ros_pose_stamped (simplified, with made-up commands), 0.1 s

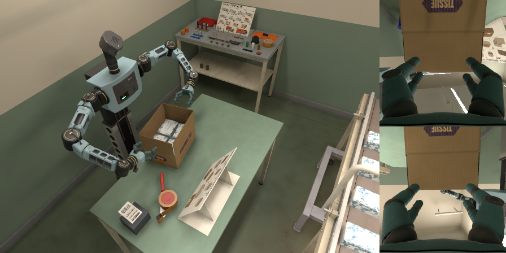R 460 -243 265, -14 92 -38, -99 -14 1, 85, tips 19 -51 131, 19 50 131, -19 51 131, -19 -50 131. L 392 213 239, 15 -93 -34, 99 16 1, 84, tips 19 51 131, 19 -50 131, -19 -50 131, -19 51 131. Base. Camera 1196 -817 1338, -41 56 -72, 84 54 -6
right_pose: {position: {x: 0.4599, y: -0.2433, z: 0.2654}, orientation: {x: -0.626, y: 0.544, z: 0.424, w: 0.363}}
right_gripper: {position: 0.0850}
right_thumb: {thumb_x: 0.0187, thumb_y: -0.0508, thumb_z: 0.1315}
right_index: {index_x: 0.0186, index_y: 0.0504, index_z: 0.1309}
right_middle: {middle_x: -0.0186, middle_y: 0.0506, middle_z: 0.1313}
right_ring: {ring_x: -0.0186, ring_y: -0.0498, ring_z: 0.1315}
left_pose: {position: {x: 0.3923, y: 0.2128, z: 0.2392}, orientation: {x: 0.534, y: 0.622, z: -0.370, w: 0.438}}
left_gripper: {position: 0.0845}
left_thumb: {thumb_x: 0.0189, thumb_y: 0.0507, thumb_z: 0.1311}
left_index: {index_x: 0.0186, index_y: -0.0500, index_z: 0.1312}
left_middle: {middle_x: -0.0186, middle_y: -0.0499, middle_z: 0.1314}
left_ring: {ring_x: -0.0186, ring_y: 0.0506, ring_z: 0.1315}
base: {forward: 0.0000, left: 0.0000, turn_left: 0.000}

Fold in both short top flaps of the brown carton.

right_pose: {position: {x: 0.4585, y: -0.2197, z: 0.2248}, orientation: {x: -0.623, y: 0.534, z: 0.435, w: 0.371}}
right_gripper: {position: 0.0848}
right_thumb: {thumb_x: 0.0187, thumb_y: -0.0501, thumb_z: 0.1318}
right_index: {index_x: 0.0186, index_y: 0.0504, index_z: 0.1316}
right_middle: {middle_x: -0.0186, middle_y: 0.0510, middle_z: 0.1312}
right_ring: {ring_x: -0.0186, ring_y: -0.0502, ring_z: 0.1314}
left_pose: {position: {x: 0.3907, y: 0.2046, z: 0.2237}, orientation: {x: 0.534, y: 0.621, z: -0.371, w: 0.437}}
left_gripper: {position: 0.0849}
left_thumb: {thumb_x: 0.0184, thumb_y: 0.0508, thumb_z: 0.1309}
left_index: {index_x: 0.0186, index_y: -0.0503, index_z: 0.1311}
left_middle: {middle_x: -0.0186, middle_y: -0.0502, middle_z: 0.1313}
left_ring: {ring_x: -0.0186, ring_y: 0.0509, ring_z: 0.1314}
base: {forward: 0.0000, left: -0.0001, turn_left: 0.001}
